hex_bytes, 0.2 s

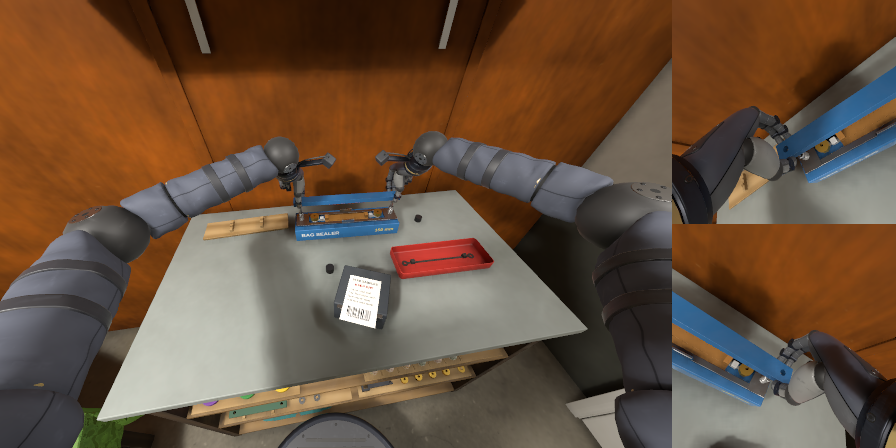R 182 413 578, -1 100 0, -10 0 99, 25, tips 15 27 124, 24 66 125, 7 67 125, -10 43 56, -22 41 51. L -111 410 547, -1 100 0, 10 0 -99, 25, tips 15 -26 124, 24 -66 125, 6 -66 125, -10 -42 56, -22 -42 51. Base. Head 0 43. Camera 547, 0 68 73, 100 0 0

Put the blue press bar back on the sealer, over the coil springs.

804814851800800800E528008008008008008008008008008008008008008008008007FA85A800800800E5B800800800800800800800800800800800800800800800800800800800800
